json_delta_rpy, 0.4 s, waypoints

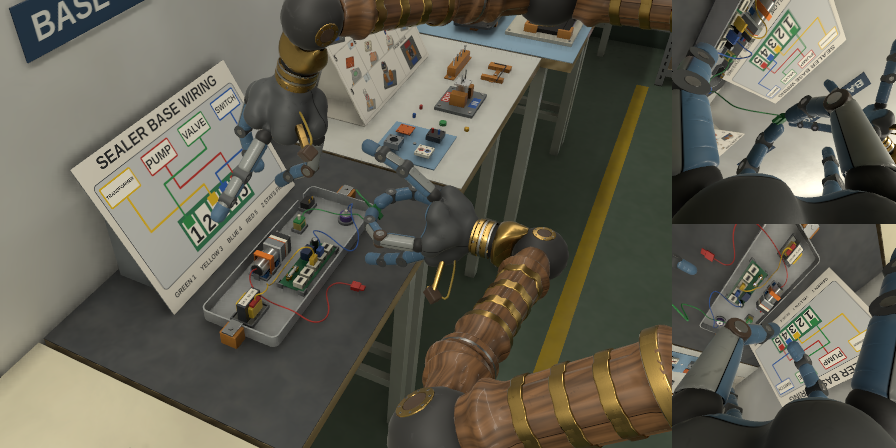R 838 26 244, 31 0 -95, 95 2 31, 23, tips 0 -22 179, 146 0 158, 0 21 179, -146 0 157. L 696 -55 165, 100 0 -5, 0 100 0, 11, tips 0 16 162, 116 0 177, 0 -15 162, -116 0 177. Base. Camera 321 750 873, 37 -67 -64, -88 -48 -1

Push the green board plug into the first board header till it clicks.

{"right": {"position": {"x": -92.0, "y": -10.9, "z": -8.0}, "rotation": {"roll": -0.3, "pitch": 14.4, "yaw": 0.0}, "thumb": {"thumb_x": 0.0, "thumb_y": -0.5, "thumb_z": 0.3}, "index": {"index_x": 0.0, "index_y": 0.0, "index_z": 0.2}, "middle": {"middle_x": 0.1, "middle_y": 0.9, "middle_z": 0.0}, "ring": {"ring_x": 0.2, "ring_y": 0.0, "ring_z": 0.4}}, "left": {"position": {"x": 1.2, "y": 13.5, "z": 9.8}, "rotation": {"roll": 0.0, "pitch": -25.2, "yaw": 0.5}, "grip": 0.00, "thumb": {"thumb_x": 0.0, "thumb_y": -2.9, "thumb_z": -1.8}, "index": {"index_x": -0.6, "index_y": 0.0, "index_z": 0.3}, "middle": {"middle_x": 0.1, "middle_y": 5.7, "middle_z": -3.6}, "ring": {"ring_x": 0.4, "ring_y": 0.0, "ring_z": 0.1}}, "base": {"forward": 0.2, "left": -0.7, "turn_left": 0.0}}
